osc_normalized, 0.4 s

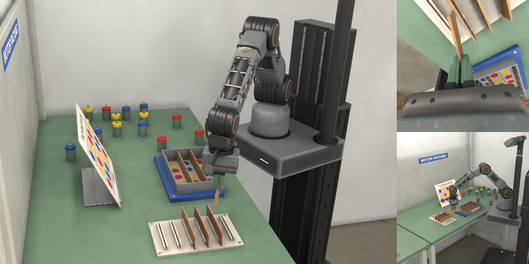R 477 270 114, 0 -2 -100, 73 -69 1, 2. Base. Camera 1177 1202 770, -51 -76 -40, -84 54 3

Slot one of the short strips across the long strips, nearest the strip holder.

[-0.066, -0.285, 0.004, -0.016, 0.015, -0.449, 1.00, 0.000, 0.000, 0.000]
